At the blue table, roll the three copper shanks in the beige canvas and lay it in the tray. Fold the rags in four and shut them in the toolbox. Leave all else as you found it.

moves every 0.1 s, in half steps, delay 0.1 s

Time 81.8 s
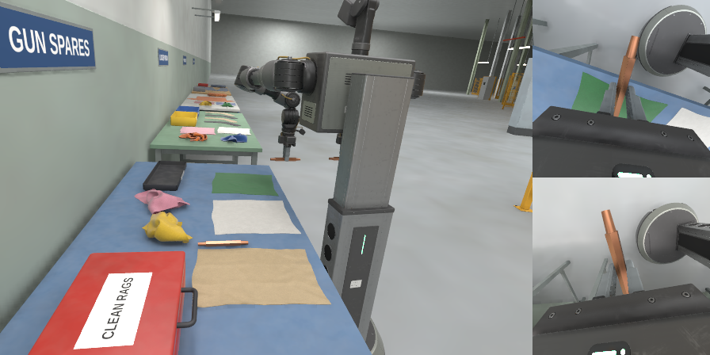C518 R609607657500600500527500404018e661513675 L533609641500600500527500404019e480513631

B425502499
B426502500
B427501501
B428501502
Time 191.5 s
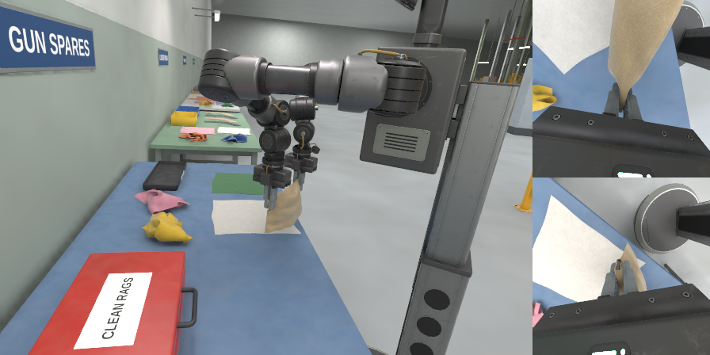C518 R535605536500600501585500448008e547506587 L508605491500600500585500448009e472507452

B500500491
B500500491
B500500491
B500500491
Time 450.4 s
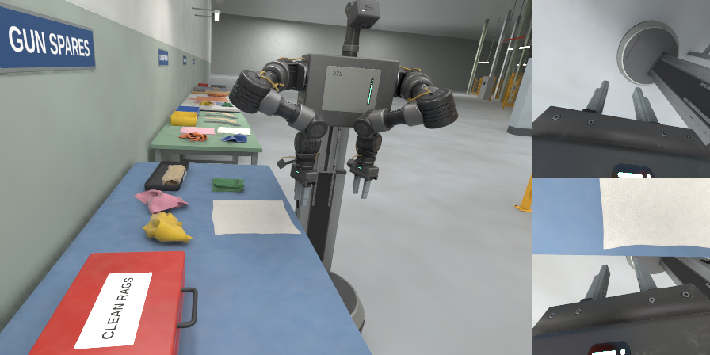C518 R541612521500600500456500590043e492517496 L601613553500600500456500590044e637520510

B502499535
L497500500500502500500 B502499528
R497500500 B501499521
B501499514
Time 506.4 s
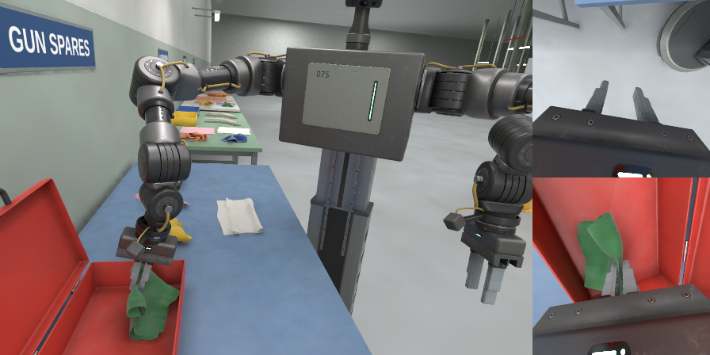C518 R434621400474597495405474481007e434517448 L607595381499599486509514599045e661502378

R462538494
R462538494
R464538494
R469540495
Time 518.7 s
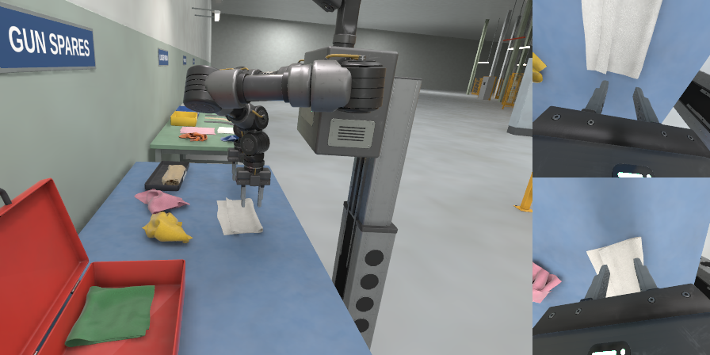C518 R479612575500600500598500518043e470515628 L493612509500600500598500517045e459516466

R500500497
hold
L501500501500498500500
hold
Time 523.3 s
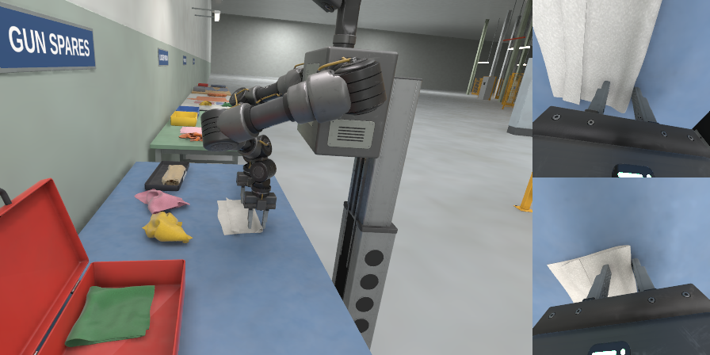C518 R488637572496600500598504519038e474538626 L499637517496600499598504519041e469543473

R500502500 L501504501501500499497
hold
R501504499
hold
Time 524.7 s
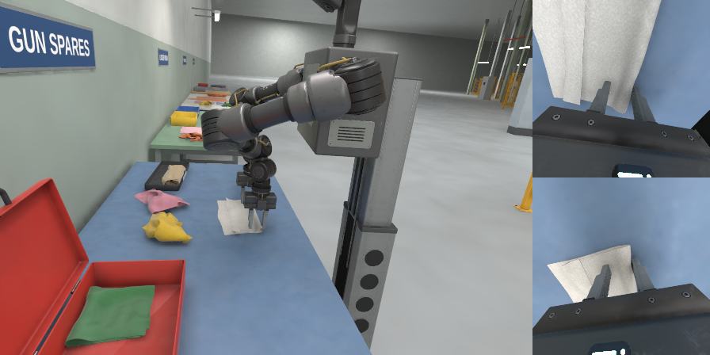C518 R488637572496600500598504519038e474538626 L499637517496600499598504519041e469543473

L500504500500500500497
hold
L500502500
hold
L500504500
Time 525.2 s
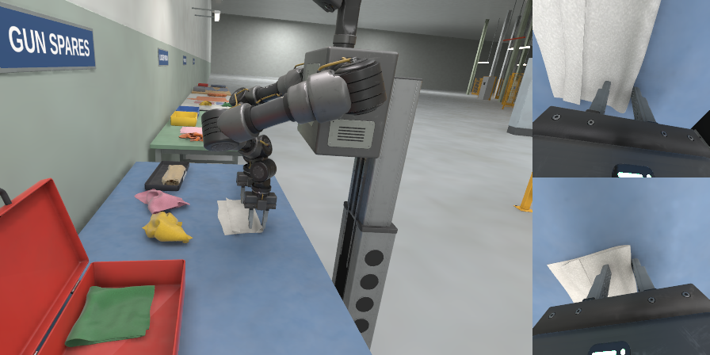C518 R488637572496600500598504519038e474538626 L499637517496600499598504519038e469543474

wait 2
L501504499501500499503
hold
L500502500
L499504499500500500497
hold
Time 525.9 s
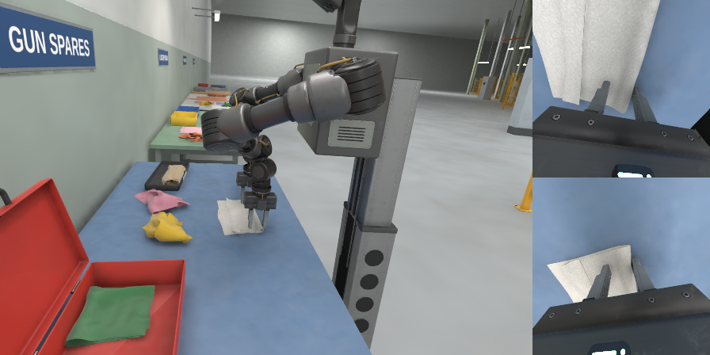C518 R488637572496600500598504519038e474538626 L499637517496600500598504519040e469543473

hold
L500502500
hold
L500504500
hold
L500504500500500500503
hold
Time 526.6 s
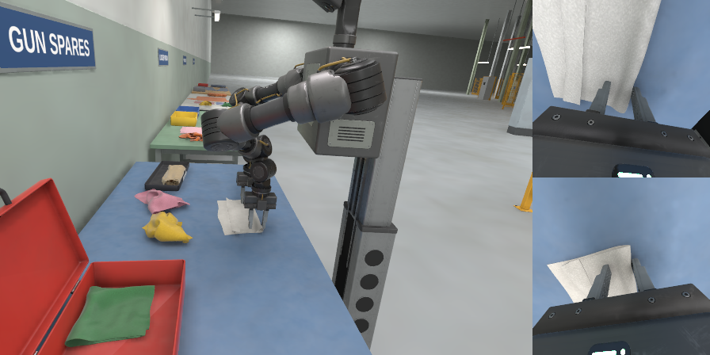C518 R488637572496600500598504519038e474538626 L499637517496600499598504519040e469543473

hold
R500504500499500499492 L503504500500500497490
L503502500501500499490
L503502500500500500490
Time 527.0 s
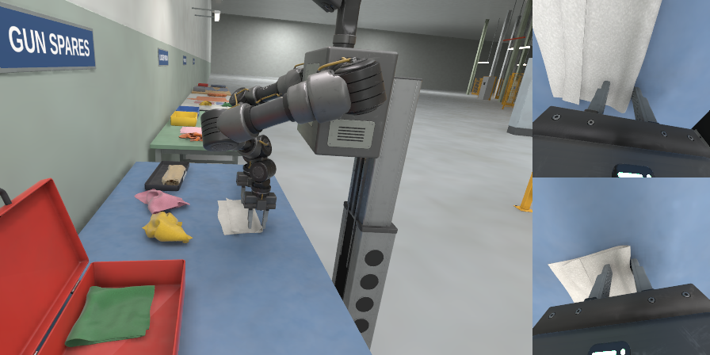C518 R488637572496600499598504519031e475538626 L499637517496600500598504519035e469543473

R503504500 L500504500
R503504500501500499495 L500504500500498500497
hold
hold
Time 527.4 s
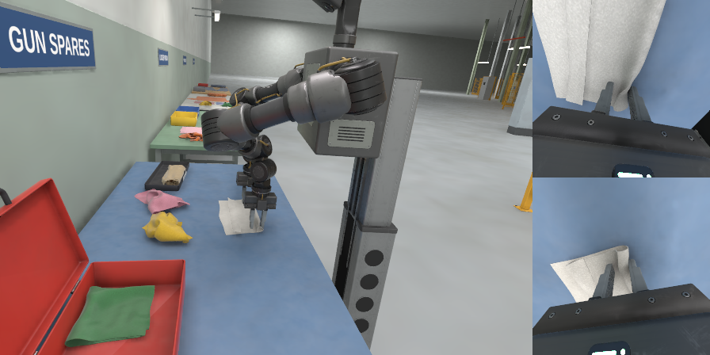C518 R488637572496600500598504519026e474538625 L499637517496600500598504519028e469543473

hold
R503504500499500499494 L501504501500502497493
hold
R501504501499500499493 L500504500500500500494
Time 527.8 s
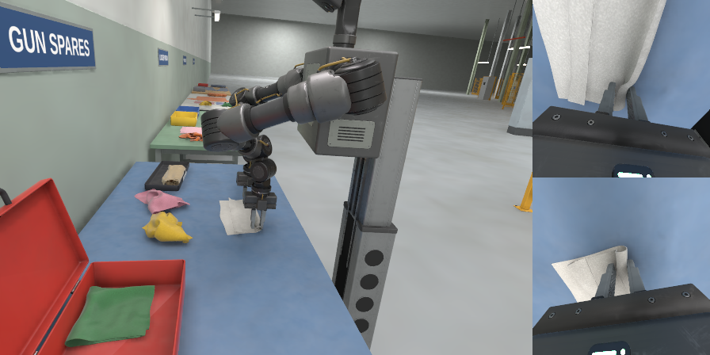C518 R488637572496600499598504519021e475538626 L499637517497600499598503519021e469543473

hold
R500504500500500500495 L501504499500500500494
hold
R499504499500500500494 L500504500500500497496
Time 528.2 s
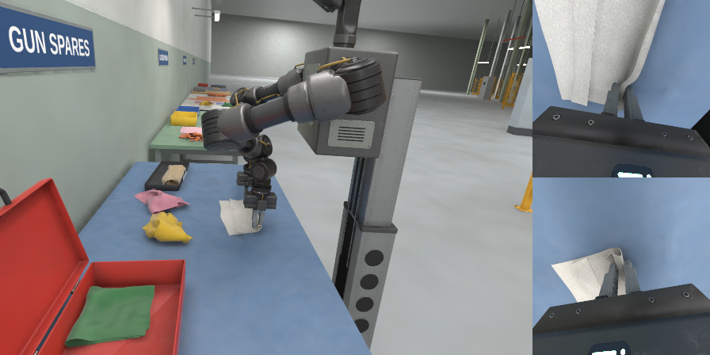C518 R488637572496600499598504519012e475538626 L499637517496600500598504519011e469543473

hold
R499504501501502499495 L499504499
R499504501501502499495 L499504499500500500500
R499504501500500500495
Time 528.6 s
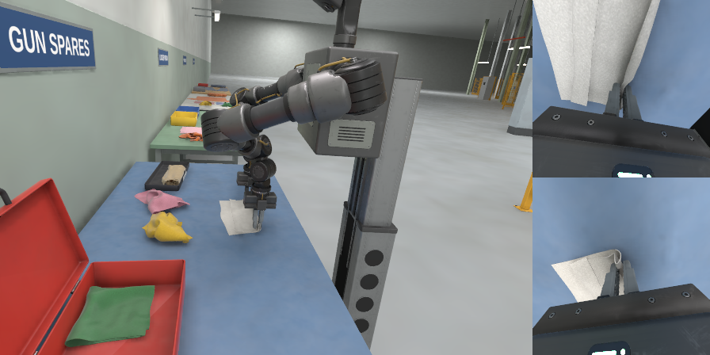C518 R488637572497600500598503519009e474538626 L499637517497600500598503519008e469543473

hold
hold
hold
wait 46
R496492499500502497500 L496492499
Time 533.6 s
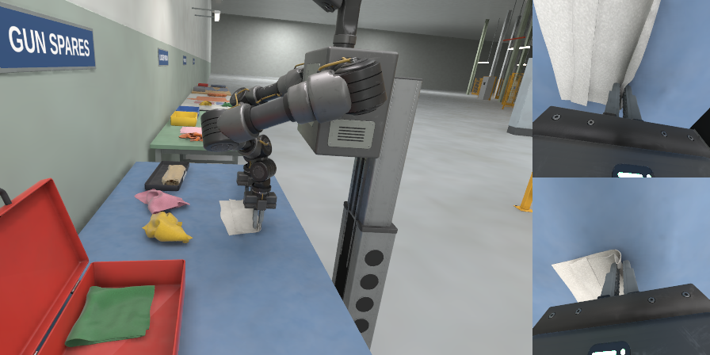C518 R488637572496600499598504519008e475538626 L499637517497600500598503519008e469543473

R491480497501502496500 L491478497500500497500
R484462496503500494500 L486462495500500494500
R480452495501500493500 L481452493500500494495
R473446494 L476448493
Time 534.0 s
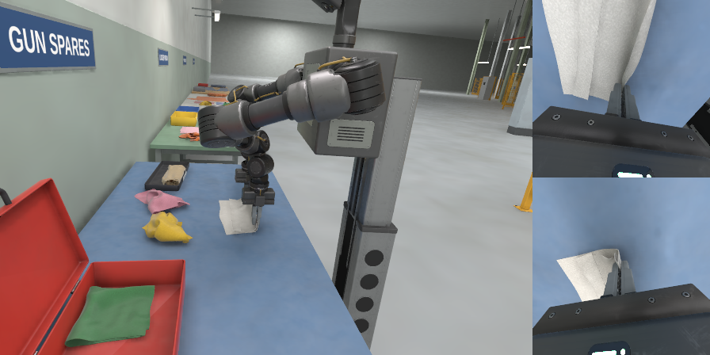C518 R485629571500600500598500519003e471533625 L496629516500600500598500519004e466538471

R470450494 L470448494
R466452492 L464450494
R460454490 L462454491e478442485
R457456490 L457456490e479430488
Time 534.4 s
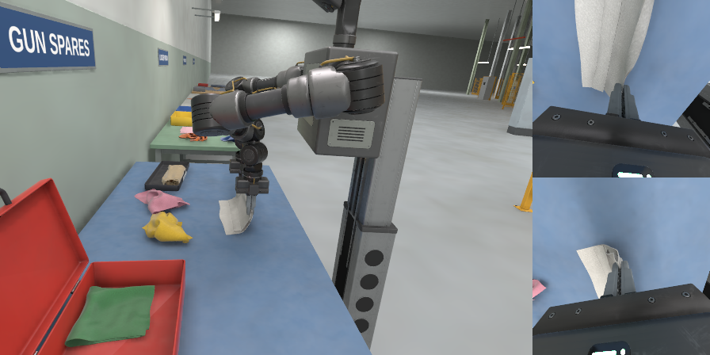C518 R478620570501600500598500518003e468524624 L489620515500600500598500519003e462530467

R455456490 L454458487e481434485
R456458491 L455458490
R455460490 L456460491
R455462490 L455462490
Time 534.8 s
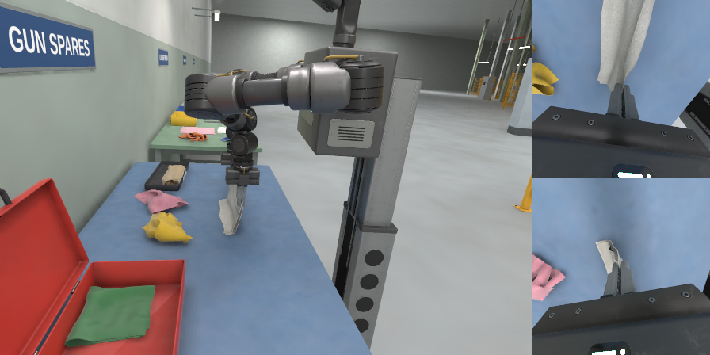C518 R469612568501600500598499518003e466517622 L480612513500600500598500519003e459519464

R453462488e487458488 L455462490
R453464488e488462489 L453462488
R453464488e490466487 L453464488
R452466490e491474486 L450466488
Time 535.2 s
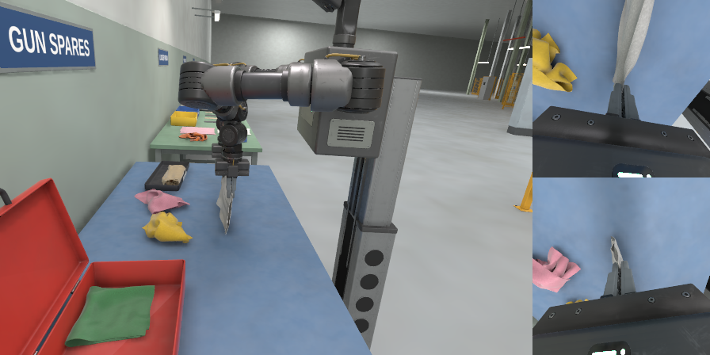C518 R460605566501600500598499518003e464510620 L471605511500600500598500519003e457512459

R449466490e490468487 L449466490
R449468490e491472486 L450468488
R447468488 L450468488
R459476491 L460476490e498470487
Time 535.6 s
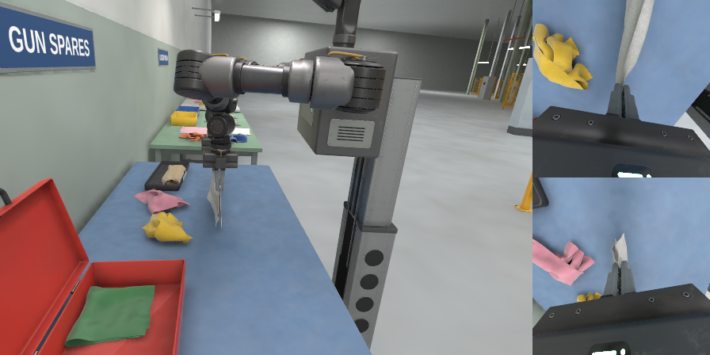C518 R450599564501600500598499518003e462504618 L461598509500600500598500519003e456506454

R470482494 L469482492e500470494
R484492496 L484492496e501480501
hold
hold
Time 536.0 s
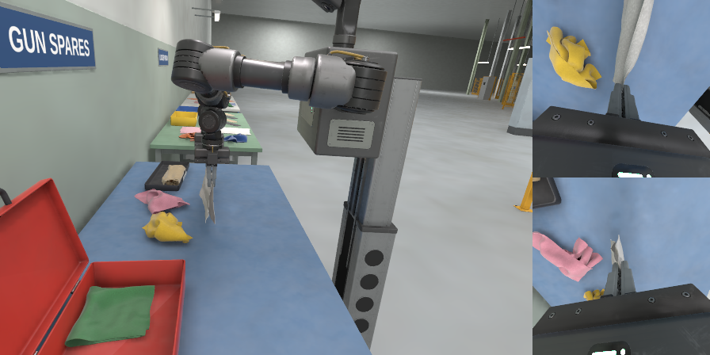C518 R447597563501600500598499518003e461503616 L458597508500600500598500519003e456502454

hold
hold
L500500500
hold
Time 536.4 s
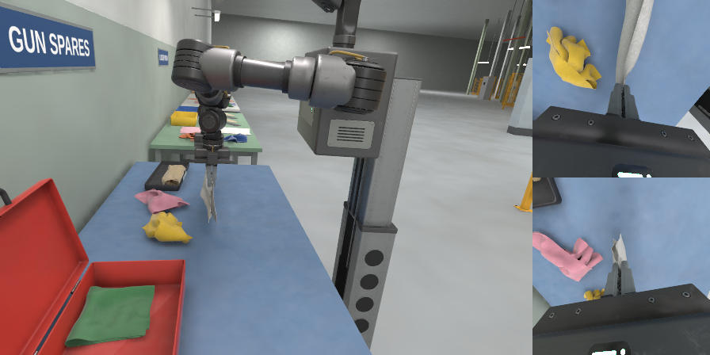C518 R447597563501600500598499518003e461503616 L458597508500600500598500519003e456502454

hold
hold
hold
hold
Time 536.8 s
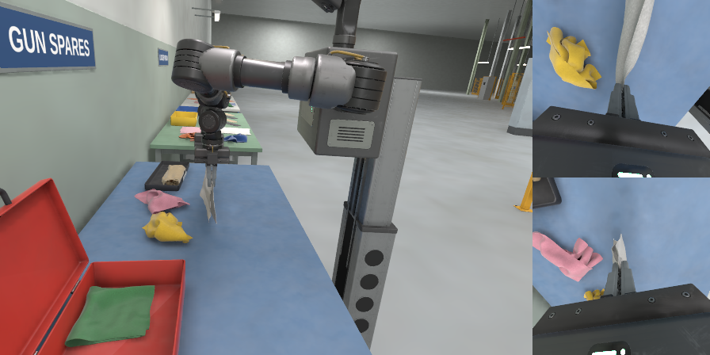C518 R447597563501600500598499518003e461503616 L458597508500600500598500519003e456502454

hold
hold
hold
hold
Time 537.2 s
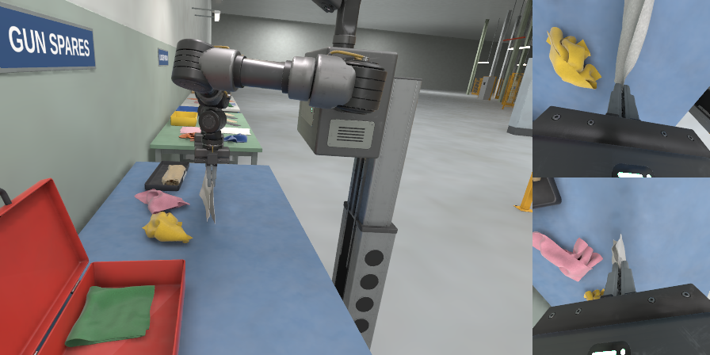C518 R447597563501600500598499518003e461503616 L458597508500600500598500519003e456502454

hold
hold
hold
hold
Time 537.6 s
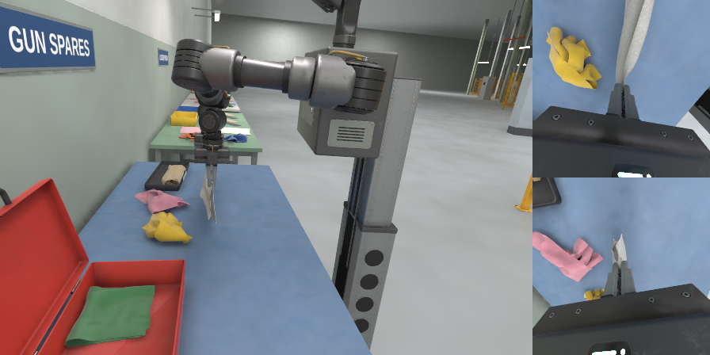C518 R447597563501600500598499518003e461503616 L458597508500600500598500519003e456502454

hold
hold
hold
Le496518493
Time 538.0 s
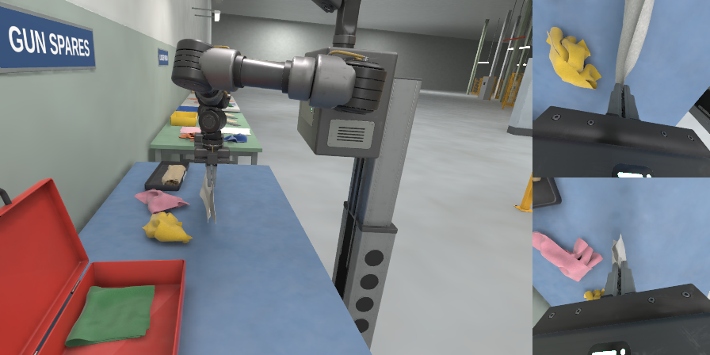C518 R447597563501600500598499518003e461503616 L458597508500600500598500519003e456502454

Le496534490
R499502499 L499502499
R490510496500500503500 L489512495500500503500
R480516495500500506500 L477518495499500504500e499502504
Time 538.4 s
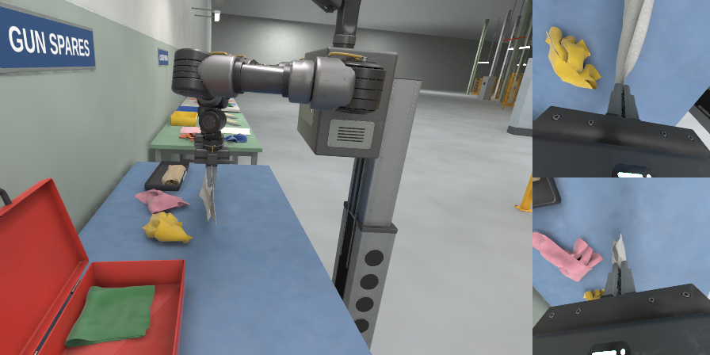C518 R446598563500600500598500518003e461503616 L458597508499600500598501519003e456507452

R477528495499498507500 L474530495499500507500
R484534496499498510500 L482536496500500508500
R500538500499500510500 L500540500500500508500
R520536502497500509500 L518538504499500507500
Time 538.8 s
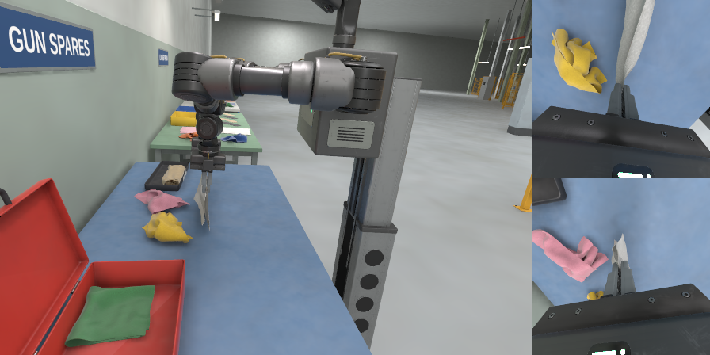C518 R443604562494600499598506519003e461508615 L454604507495600499598505519003e456510453

R537536508499500507500 L534536508499500507500e505520524
R544536512499500507500 L543534510497500509500
R547536512499500507500 L547534512497500509500
R545534510499500507500 L545534510499500507500
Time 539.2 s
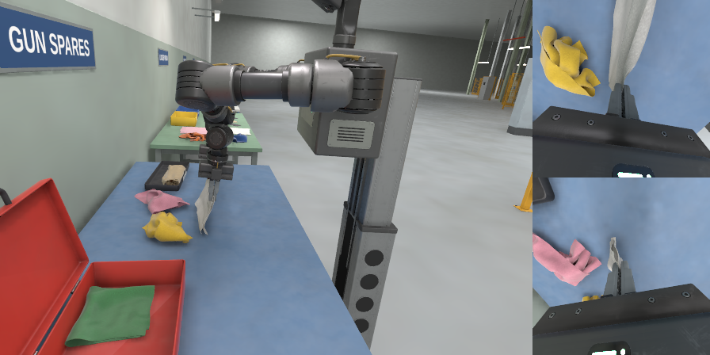C518 R451611564490599498598510519003e463514619 L462611509489599498598511519003e457515458

R543534508499500507500 L544536509500500506500
R541536509499500507500 L540534508500500506500
R538536509497500506500 L541534509499500507500
R538534509497500506500 L540534508499500507500
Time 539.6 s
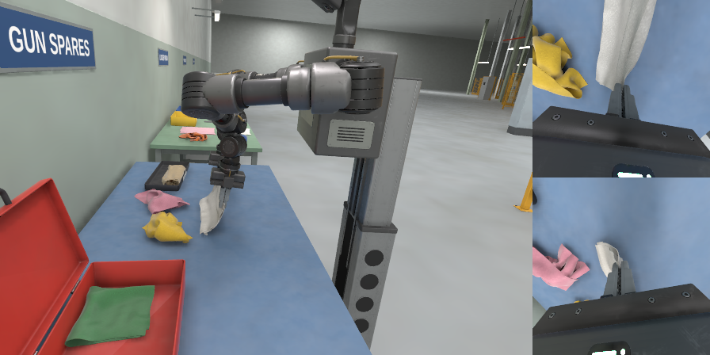C518 R460619566485599497597516519003e466521622 L471619511485599498597515519003e459521464

R540532510499500507500e514528511 L541534509497500506500
R541534509 L540534508497500506500
R540534508500500506500 L541532509499500507500
R540534508499500507500 L541532509499500507500
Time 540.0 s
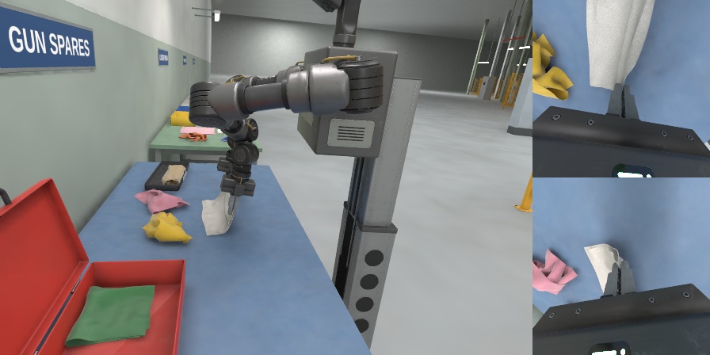C518 R467625567482598497596519519003e469527624 L478625513481598496596519519003e463528471

R541530509499500507500 L541530509500500506500
R543530510497500506500 L541532509499500504500
R543530510499500504500 L541530509499500504500
R541530509499500504500 L538530509499500504500e528540529
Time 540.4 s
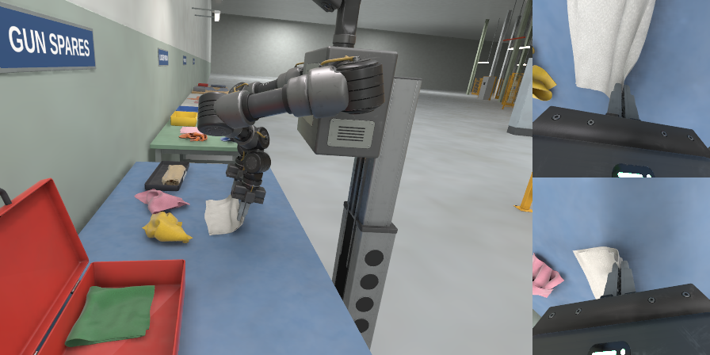C518 R475631569477597496596523518003e474534628 L486631514478597496596523518003e467534477

R533524506 L534524508500500503500e523540516
R524516504 L524516504e517536505
R511506503 L513506501
hold
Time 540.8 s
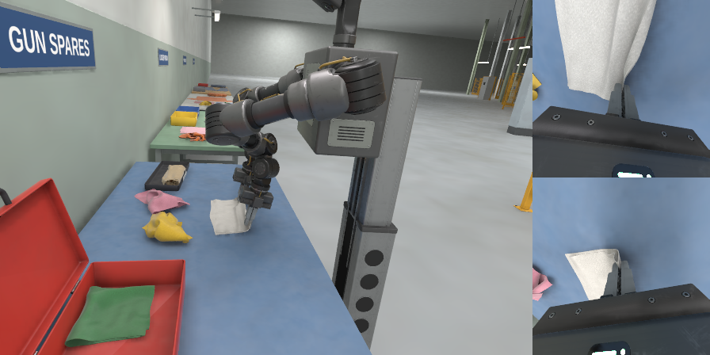C518 R480634570476597495595524518003e478538630 L491634516477597496595524518003e471541479

R500500500 L500500500
hold
hold
R500500500500500500511 L500500500499500501511
hold
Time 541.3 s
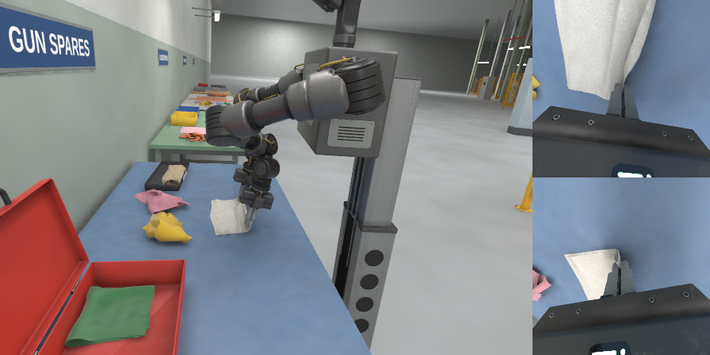C518 R480634570476597495595524518003e479538630 L491634516476597495595524518008e471541479

R500498497500500500533 L500498500500500500533
R501492499 L501492499500500500500
R501484499500500500527 L503484500500500500517
R503472500501500499500 L503472500
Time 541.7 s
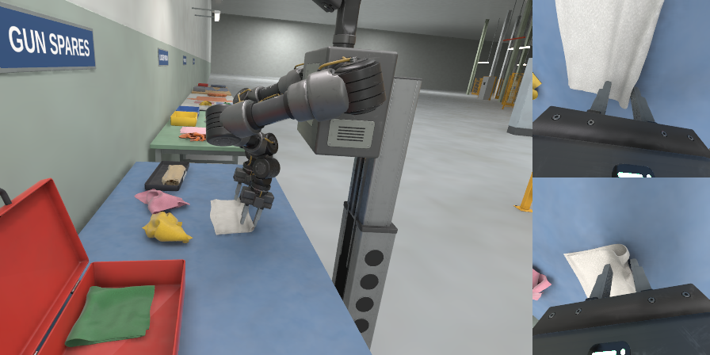C518 R480632570476597495595524518045e478538630 L491632516476597495595524518045e471540480

R503462500501500496500 L501462501501500496500e489468500
R499458501503500491500 L499460501501500490500e482452496
R493460504503500489503 L494460503501500487503e477444492
R487462507504500487500 L489462503501500487500e478454485
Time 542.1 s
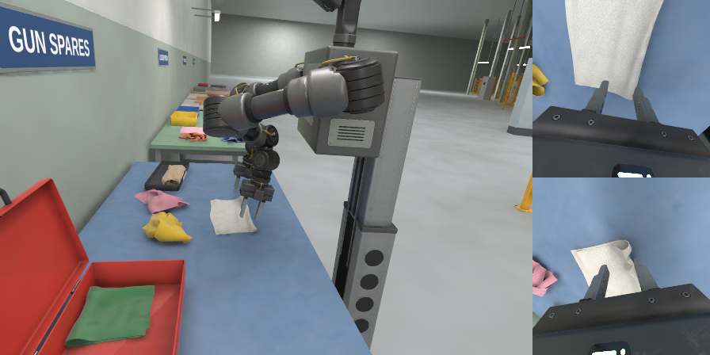C518 R480626570481598496596520519048e473531627 L491626516481598496596519519048e468532479

R482464510504500487500 L485464505503500489500e478462476
R476466510504500487500 L478466506504500487500
R471468511501500487500 L472468506503500489503
R473472510501500490500 L473474505501500490500
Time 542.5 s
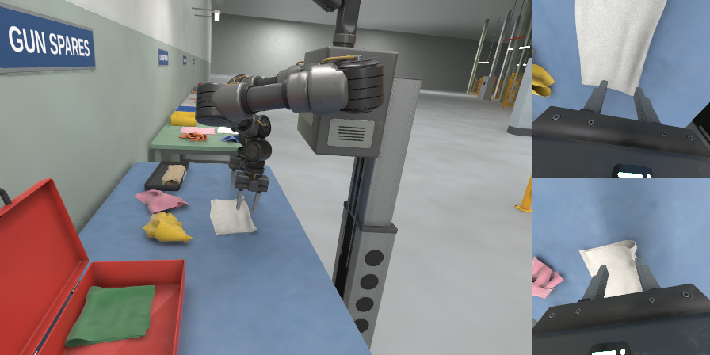C518 R475618573490600498598510519048e471522628 L486618517490599498598510519051e463525474

R479480508501500493503 L482482505501500493500
R489490503 L489490503501500496500
hold
R500500500
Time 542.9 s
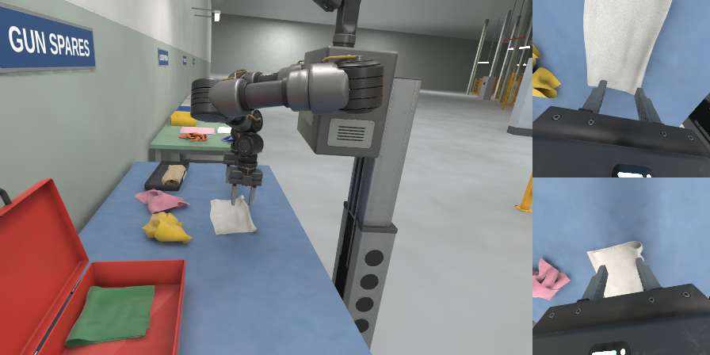C518 R473616574493600499598507519051e471519628 L484616518493600499598508519051e462523471

L501500499
hold
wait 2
B500500495
B500500481
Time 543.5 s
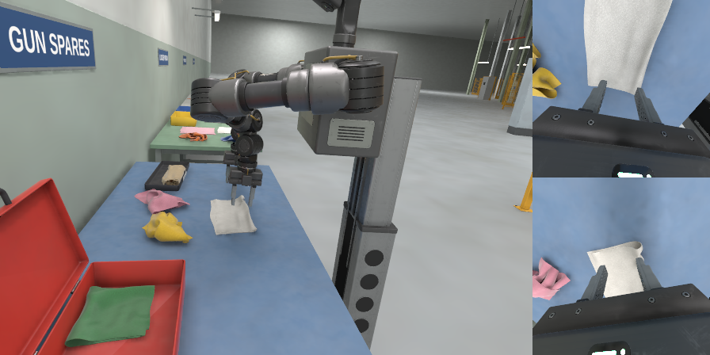C518 R473616574492600499598508519051e471519629 L484616518492600499598508519051e462523471

B500500463
R502500504 L502500504 B500500447
R503500506 B500500440
B500500443
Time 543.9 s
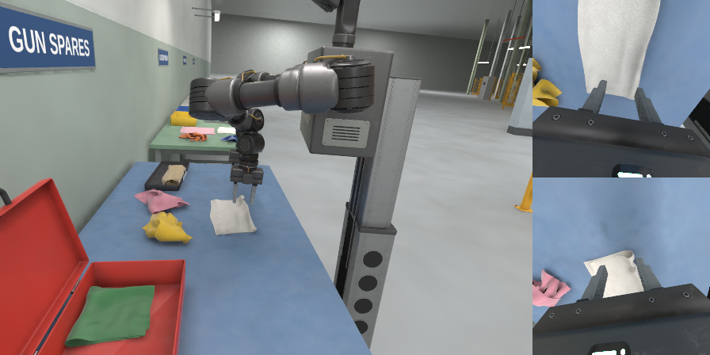C518 R481616584493600500599507508051e488519640 L486616527492600499599508508051e459523485

B500500454
B500500472
hold
R496500496 L497500494
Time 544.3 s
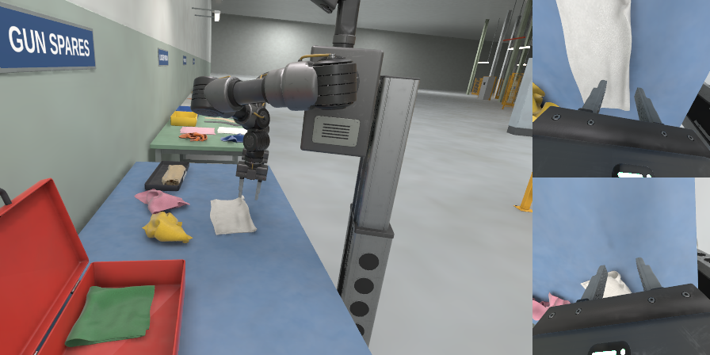C518 R491616593492600500600508496051e502519647 L489616536492600500600508496051e457523496

R497500497
hold
hold
hold
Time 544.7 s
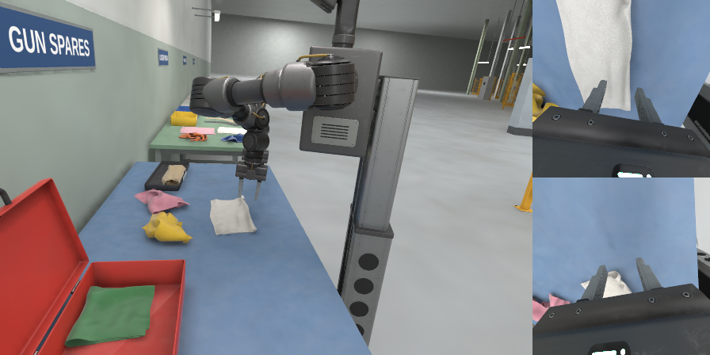C518 R490616593492600500600508496051e501519646 L489616535492600500600508496051e457523495

R486496503500498503497 L497502500500508500500
R466490506 L493504502499518499503
R446484510500496506500 L486508503499528499500
R435482513499496507500 L485510505499534499503
